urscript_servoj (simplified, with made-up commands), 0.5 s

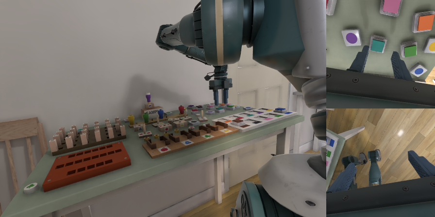R joints 106 63 -85 115 -74 105 -125, 384 -271 235, 0 0 -100, 0 -100 0, 110. L joints 105 42 -121 96 -80 68 -89, 485 224 53, 1 -1 -100, 67 -74 1, 48. Torso joints 322. Base. Camera -361 210 211, 91 37 -20, 36 -93 -10
right: servoj([1.8554, 1.0997, -1.4779, 2.0136, -1.2982, 1.8240, -2.1863])
right: rq_move(0)
left: servoj([1.8355, 0.7327, -2.1190, 1.6784, -1.4041, 1.1814, -1.5477])
left: rq_move(144)
set_torso([0.322])
set_base([0.000, 0.000, 0.0000])

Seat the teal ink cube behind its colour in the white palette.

left: servoj([1.8257, 0.7370, -2.1223, 1.6682, -1.4113, 1.1761, -1.5581])
set_base([0.000, 0.000, 0.0001])
